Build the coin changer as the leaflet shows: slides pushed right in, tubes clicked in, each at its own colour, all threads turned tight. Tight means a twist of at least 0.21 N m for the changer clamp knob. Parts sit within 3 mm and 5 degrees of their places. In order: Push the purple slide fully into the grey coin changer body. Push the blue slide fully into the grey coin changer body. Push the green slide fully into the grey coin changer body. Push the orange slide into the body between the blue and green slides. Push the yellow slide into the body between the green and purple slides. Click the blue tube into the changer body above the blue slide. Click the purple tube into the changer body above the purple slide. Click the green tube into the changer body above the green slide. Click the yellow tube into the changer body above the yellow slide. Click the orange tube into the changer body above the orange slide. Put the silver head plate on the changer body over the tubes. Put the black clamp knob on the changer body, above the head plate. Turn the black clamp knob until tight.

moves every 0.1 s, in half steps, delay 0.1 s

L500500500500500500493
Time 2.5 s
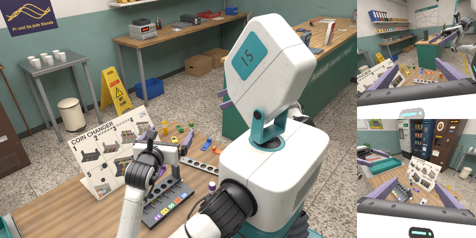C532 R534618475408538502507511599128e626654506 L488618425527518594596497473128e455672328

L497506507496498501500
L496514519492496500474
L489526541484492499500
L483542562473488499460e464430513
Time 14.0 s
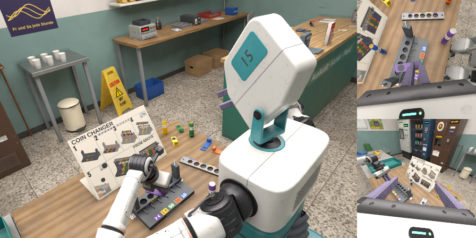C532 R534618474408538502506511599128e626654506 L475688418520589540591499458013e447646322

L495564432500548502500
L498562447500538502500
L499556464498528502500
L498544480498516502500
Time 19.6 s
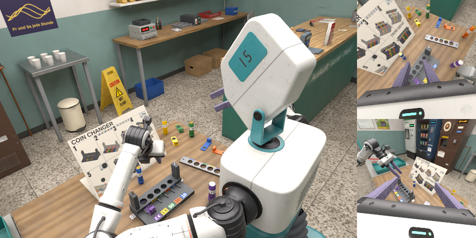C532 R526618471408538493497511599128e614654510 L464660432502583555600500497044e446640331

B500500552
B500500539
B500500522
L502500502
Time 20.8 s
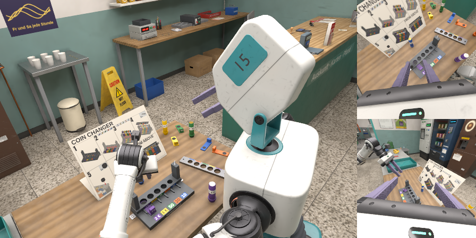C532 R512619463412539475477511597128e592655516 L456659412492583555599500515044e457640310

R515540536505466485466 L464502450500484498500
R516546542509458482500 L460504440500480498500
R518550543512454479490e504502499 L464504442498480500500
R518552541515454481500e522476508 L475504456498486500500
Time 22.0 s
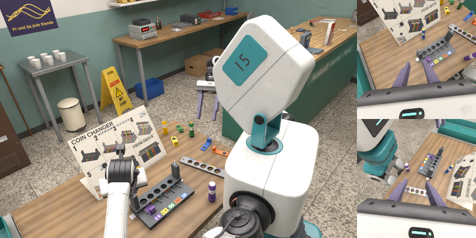C532 R522649488482577439408508537057e591647517 L446660396482584552595500533044e464639295

R515544538524458497495e507430507
R514546542522456498500e503438504 Le500500500
R513548544522454500494e494450501 Le500500498
R513548544523454502500e496466499
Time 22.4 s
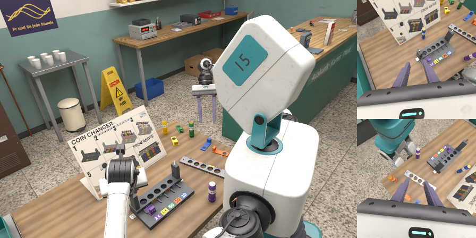C532 R525659497502587450400506506046e591633519 L446660396482584552595500533044e464639295

R513548546523454504496e496482499
R511550549524454508500e502488500
R509550549524452508496e506492499 Le500504500
R509550549522452510500e512502500
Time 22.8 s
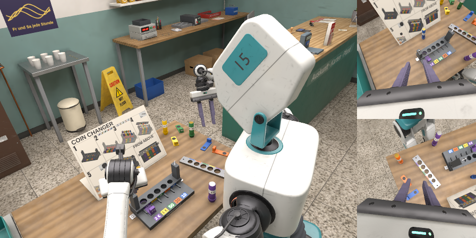C532 R528670508513594469404504471038e590628519 L446660396482584552594500533044e465638294

R508552551521454512500e520512500
R509556555519454515500e526512499
R507560560517454515500
R508564562515456515500
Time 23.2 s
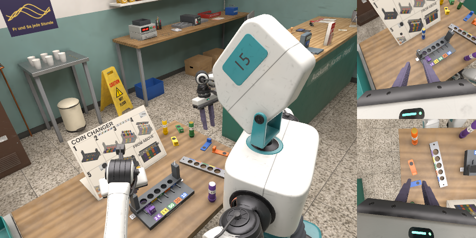C532 R530682519511599488420502440038e594629519 L446660396482584552595500533044e465638295

R507570560513458516497
R507568549511464514497
R503564538509474513497
R502552522505484507500
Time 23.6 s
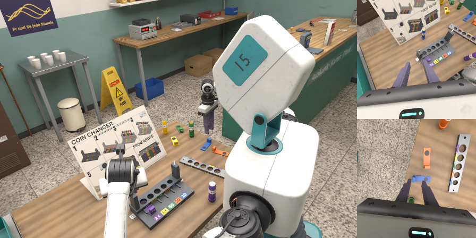C532 R531697532502600498441500419035e602633518 L446660396482584552595500533044e464639295

R502538508
R500520502
R500508500
hold
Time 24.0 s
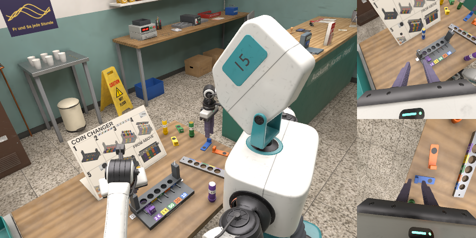C532 R531704534500600500445500416035e604635518 L446660396482584552595500533044e464639295

hold
R498510500
R498524500
R498536500500500502500
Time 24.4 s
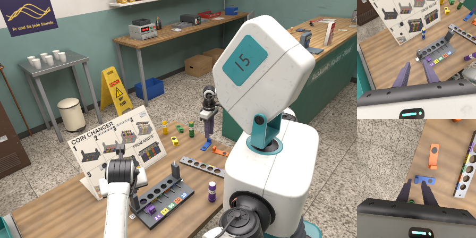C532 R531706534500600500445500417035e604635518 L446660396482584552595500533044e464639295

R500540500
R500536502
R498530502
R498516500
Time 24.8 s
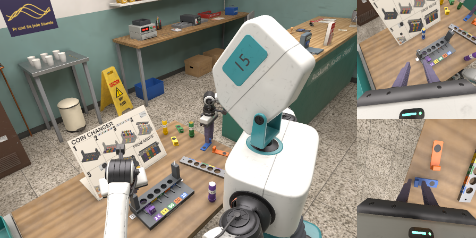C532 R531714534500600500445500417035e604637517 L446660396482584552595500533044e464639295

hold
hold
R502500500500500500465
hold
R500500500
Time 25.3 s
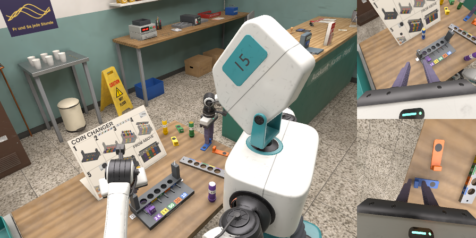C532 R531715534500600500445500417035e604638517 L446660396482584552595500533044e464639295

hold
hold
hold
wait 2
R500486500
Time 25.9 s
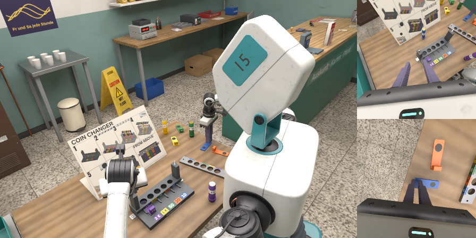C532 R531715534500600500445500417013e604638517 L446660396482584552595500533044e464639295

R497472496500502500500
R494458481498510500500
R488454460498520500500
R478458437496532503500
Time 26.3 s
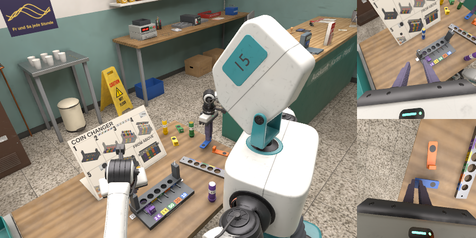C532 R530708531499600500440499420013e604637517 L446660396482584552595500533044e464639295

R472470416494542503500e491486504
R471476404494548503500e488488502
R475476399496550503500
R480478398496550501500
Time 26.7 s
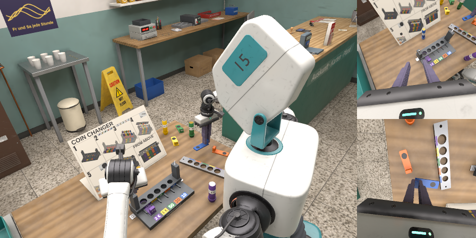C532 R524701512496600498418496443013e602634518 L446660396482584552595500533044e464639295

R482480397496550501500
R484482397496548499500
R490482396498548498500
R492480396498548498500
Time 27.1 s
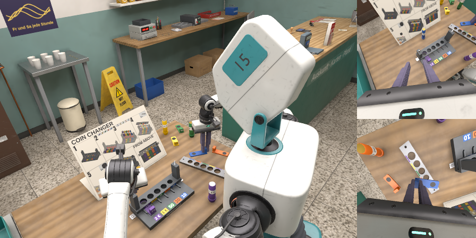C532 R521697489496600498403496477013e595634519 L446660396482584552595500533044e464638295

R492482396497546496500e427490500
R488486396497548496500e417486493
R484490397497548496500
R478498398497548496500
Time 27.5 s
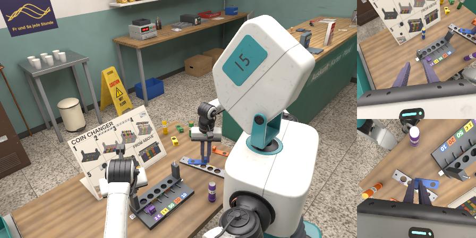C532 R519693466497600499401497513013e578632518 L446660396482584552595500533044e464639295

R471506400498550498500
R459514404498548498500
R451524412500546498500
R448532422500544500500
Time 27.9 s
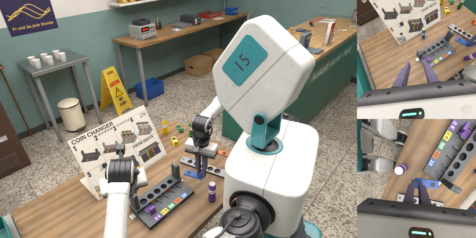C532 R512695444500600499412500547013e554632510 L446660396482584552595500533044e464639295

R448536433500538500500
R455538447500530500500
R468540459500524502500e460514463
R481536477500514502500
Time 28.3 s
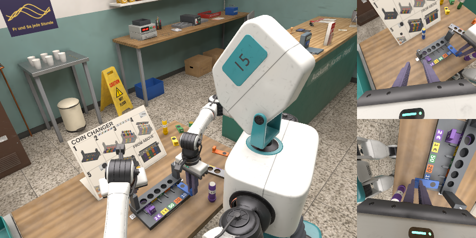C532 R502703430501600501427500569013e537636497 L446660396482584552595500533044e464638295

R493528493
R498516500
hold
hold
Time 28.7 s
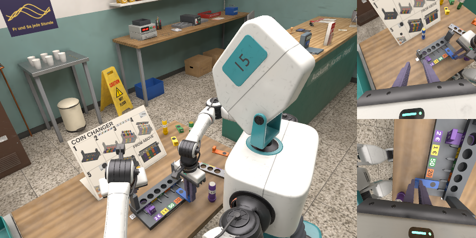C532 R500709428500600500430500571013e534638494 L446660396482584552595500533044e464639295

hold
R497504507
R490508512
R483506519
R478502525
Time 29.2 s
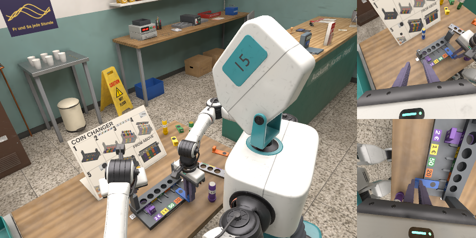C532 R499709429500600500430500571013e535639495 L446660396482584552595500533044e464639295

R475500527
R473500530
R475500527
R476500525
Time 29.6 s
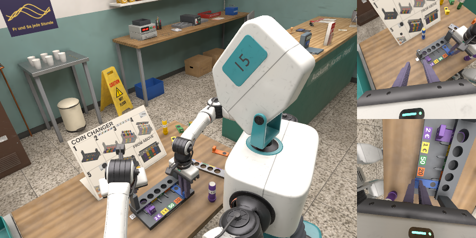C532 R494710435500600500430500571013e536639497 L446660396482584552595500533044e464639295

R480500522
R483500518
R486500513
R490498510
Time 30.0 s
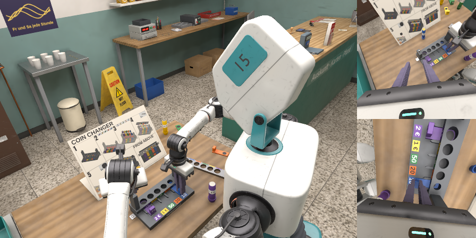C532 R489710440500600500430500571013e537638497 L446660396482584552595500533044e464639295

R491498508
R495500507
hold
R498500502
